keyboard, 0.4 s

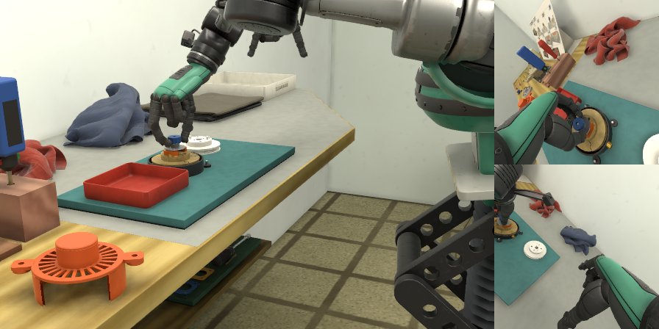R 63 132 1313, 0 100 0, -97 0 24, 72, tips 15 -12 123, 16 105 124, 6 44 74, -10 40 67, -22 39 60. L -138 259 1054, 1 100 -1, 82 0 57, 23, tips 15 -27 125, 24 -66 126, 6 -65 126, -10 -42 56, -22 -42 51. Base. Camera 339, 0 28 96, 100 2 0

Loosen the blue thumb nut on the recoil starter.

R> x1 L> e48 z9 thumb 1 4 0 index 0 -2 0 middle 0 -5 0 ring 0 1 8 little 0 1 6
